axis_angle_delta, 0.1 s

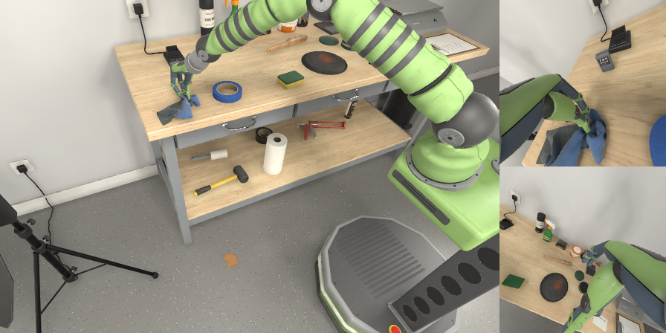R 628 20 1424, 0 0 -100, 100 0 0, 118, tips 15 -28 141, 23 110 144, 6 110 144. L 727 679 924, 7 5 -100, -82 -57 -9, 0, tips 14 -22 147, 22 -37 142, 4 -37 142. Camera -178 903 1545, 59 -34 -74, -44 -90 6

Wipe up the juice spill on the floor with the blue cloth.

right position: 0.0 0.0 0.0; rotation: 0.73 -0.67 -0.14 0.1
left position: 0.0 -0.3 -0.2; rotation: -0.93 0.35 0.08 0.1; thumb: 0.3 -3.7 -0.4; index: -0.7 1.8 -1.1; middle: 0.1 0.8 -0.5
